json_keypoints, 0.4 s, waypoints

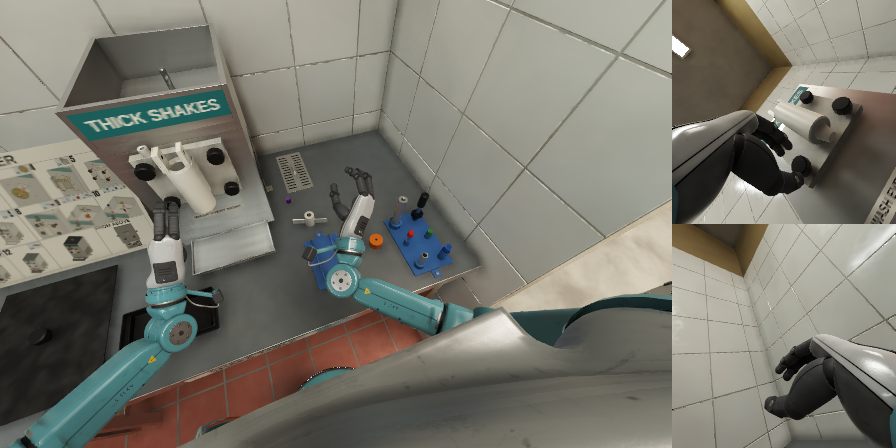R 510 -180 934, 100 0 0, 0 -77 64, 35, tips 15 22 125, 24 72 126, 7 72 125. L 538 185 935, 100 -1 -1, 0 29 -96, 36, tips 16 -21 124, 24 -72 125, 6 -72 125. Base. Camera 139 -25 1344, 53 -20 -82, -35 -94 0
{"right": {"points": [390.2, -180.1, 934.6, 510.1, -158.8, 916.7, 510.2, -201.2, 952.3], "thumb": [14.7, 21.5, 124.6], "index": [24.1, 71.9, 125.6], "middle": [6.6, 71.8, 125.1]}, "left": {"points": [418.0, 186.2, 935.5, 537.9, 193.5, 908.2, 538.1, 177.3, 961.4], "thumb": [15.8, -21.3, 124.4], "index": [24.1, -71.5, 125.0], "middle": [6.4, -72.3, 124.8]}, "base": [0.0, 0.0, 0.000]}

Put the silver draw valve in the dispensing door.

{"right": {"points": [390.0, -180.0, 934.7, 510.0, -158.8, 916.8, 510.0, -201.1, 952.3], "thumb": [14.5, 21.5, 124.6], "index": [24.1, 71.8, 125.6], "middle": [6.6, 72.2, 125.1]}, "left": {"points": [380.9, 203.9, 970.1, 490.9, 210.9, 915.1, 503.8, 196.5, 967.2], "thumb": [16.0, -21.0, 124.4], "index": [24.1, -71.6, 125.0], "middle": [6.5, -72.4, 124.8]}, "base": [0.0, 0.1, 0.000]}
